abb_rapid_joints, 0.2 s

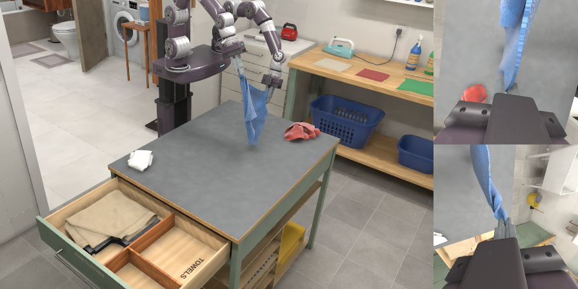R joints 8 -3 18 106 2 30 -111, 482 -246 1301, 48 -5 -88, 86 22 46, 5. L joints -13 27 41 72 35 40 -104, 488 9 1081, 1 -38 -93, -100 -1 -1, 7. Torso joints 882. Base. Camera 1362 -1584 1911, -51 69 -52, 79 61 4
T_ROB_R: MoveAbsJ [8.2,-2.8,17.7,106.1,1.7,30.1,-111.3], vmax, fine, tool0;
T_ROB_R: g_MoveTo 4.7;
T_ROB_L: MoveAbsJ [-12.7,27.3,40.7,71.8,34.7,39.7,-103.8], vmax, fine, tool0;
T_ROB_L: g_MoveTo 7.1;
Set_torso [881.6];
Set_base [0.0,0.0,0.0];

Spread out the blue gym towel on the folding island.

T_ROB_R: MoveAbsJ [8.8,-1.6,18.3,105.9,1.9,29.9,-119.5], vmax, fine, tool0;
T_ROB_R: g_MoveTo 6.3;
T_ROB_L: MoveAbsJ [-12.7,25.2,37.8,74.1,24.1,41.3,-95.4], vmax, fine, tool0;
T_ROB_L: g_MoveTo 0.0;
